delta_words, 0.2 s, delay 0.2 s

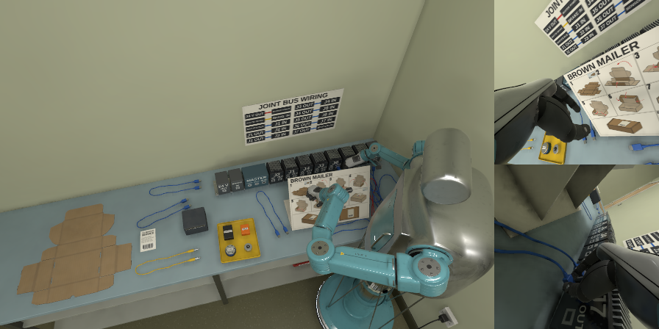R 511 1443 1122, -11 94 32, -98 -5 -21, 3, tips 21 33 124, 18 58 125, 6 45 63. L 248 1219 759, 0 100 0, 63 0 -78, 17, tips 15 -25 124, 15 -69 125, 7 -43 74. Base. Camera 1492, -4 78 63, 100 5 0

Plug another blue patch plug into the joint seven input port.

R right 2 near 2 tipaway 0 close 3t497516494i501483493m500500500 L away 1 close 1t500500500i500500500m500500500 B500500500
